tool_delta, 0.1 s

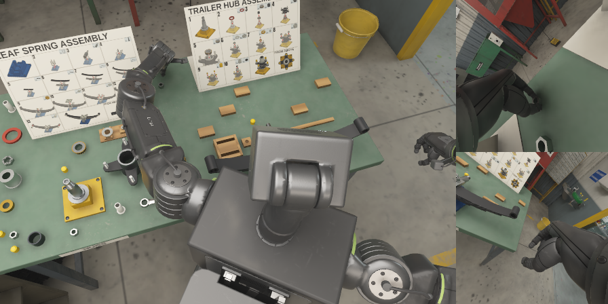R 538 757 414, 0 100 0, -5 0 100, 13, tips 13 22 104, 13 57 105, 6 37 62, -9 34 55, -18 33 50. L -227 973 894, -10 99 -3, 29 0 -96, 6, tips 13 -25 105, 13 -50 107, 6 -37 56, -8 -34 50, -18 -34 45. Base. Camera 988, 3 88 48, 100 -3 0

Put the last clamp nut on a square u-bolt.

R500500500500500500501t500500500i501500500m500500499r500500500l500500500 L499500490500500500494t501492498i501508497m500500501r500500501l500501501 B500500500
